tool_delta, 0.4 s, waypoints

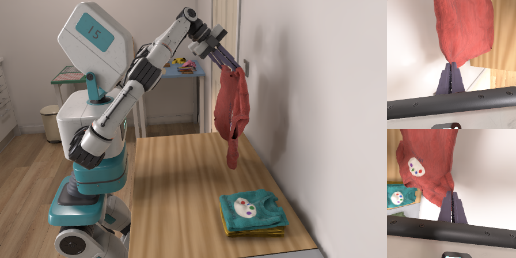R 158 293 1147, 71 70 -5, 69 -69 22, 3. L 122 349 1430, 62 78 8, -78 62 -10, 3. Base. Camera 795, -1 43 90, 100 2 0

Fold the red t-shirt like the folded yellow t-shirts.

R504522527491502502497 L496475526510500500497
